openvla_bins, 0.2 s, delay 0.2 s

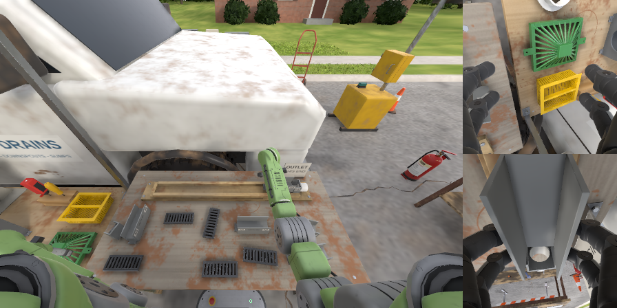R 269 158 847, 42 56 71, 1 -79 62, 49, tips 19 -33 146, 18 31 146, -18 32 146, -18 -33 146. L -637 352 527, -42 52 74, -90 -34 -28, 95, tips 18 56 146, 18 -56 147, -18 -56 147, -18 56 147. Base. Head 0 45. Camera 1654, 0 -71 -71

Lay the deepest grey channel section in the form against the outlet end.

128 132 128 125 128 128 69 128 128 128 128 128 128 128 128 128 128 128 128 128 128 128 128 128 128 193 128 128 128 128 128 128 128 128 128 128 128 128 128 128 128 128 128
